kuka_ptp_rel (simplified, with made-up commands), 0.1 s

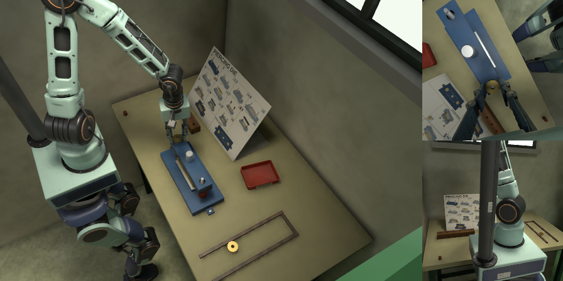R joints -51 20 -62 138 30 37 -109, 342 -27 158, 0 0 -100, -97 26 0, 34. Torso joints 414. Base. Camera 88 -711 1099, 30 52 -80, 88 -48 2

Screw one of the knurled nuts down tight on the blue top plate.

PTP_REL {A1 -1.57, A2 1.45, A3 -2.00, A4 0.01, A5 2.45, A6 0.58, A7 4.22}
GRIP(0.0)
SET_torso({t1 1.1})
